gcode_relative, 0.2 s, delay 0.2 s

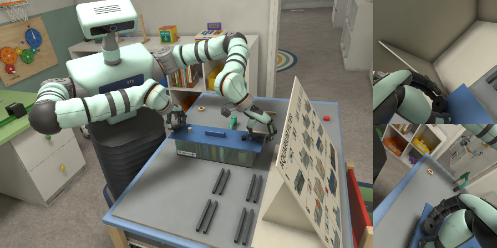R 425 87 858, 1 -1 -100, -35 94 -1, 33, tips 13 16 105, 20 62 105, 5 62 106. L 666 257 858, 0 -1 -100, -75 -66 1, 33, tips 13 -16 105, 20 -62 105, 6 -63 106. Base. Camera 1160 -259 1364, -75 40 -52, 52 84 -11

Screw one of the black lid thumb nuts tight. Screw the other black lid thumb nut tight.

T1 G91 G1 X0.0 Y-0.3 Z-0.3 A0.1 B0.2 C1.7 S32.9
T2 G91 G1 X0.2 Y0.1 Z-0.1 A0.4 B0.0 C1.1 S33.8
